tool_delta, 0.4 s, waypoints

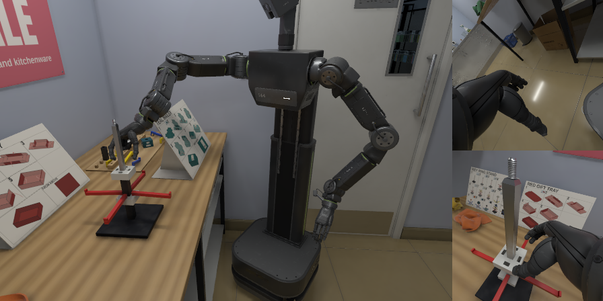R -333 353 788, -3 86 -52, -100 0 5, 57, tips 13 4 104, 20 74 106, 5 74 105, -8 34 55, -17 33 50. L 391 799 943, 0 100 0, 59 0 80, 81, tips 13 10 103, 18 -89 104, 3 -90 105, -11 -90 102, -24 -88 86. Base. Camera 1386, -1 39 92, 100 2 0

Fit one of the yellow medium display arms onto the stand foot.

R398553432507502510468t500515500i500484500m500484500r500500500l500500500 L500500500t500500500 B500500500
